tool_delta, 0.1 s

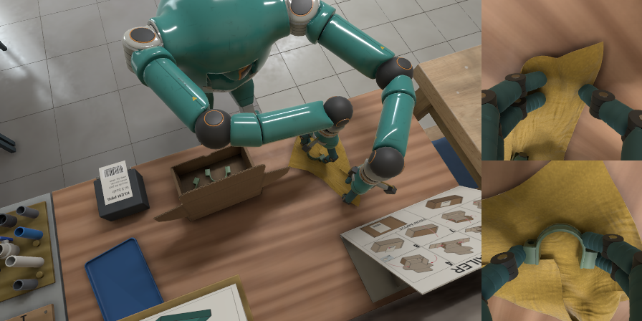R 247 844 359, 2 100 -2, -67 3 74, 58, tips 0 -43 145, 12 26 145, -12 39 146. L 339 849 235, 0 100 1, -51 1 -86, 31, tips 0 25 145, 12 -22 146, -12 -23 146. Base. Camera 1646, 1 93 36, 100 -1 0

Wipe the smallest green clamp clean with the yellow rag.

R494539505497500499485t500538491i500485496m500475495 L503500515499500500503t500501500i500496502m500501500 B500500500
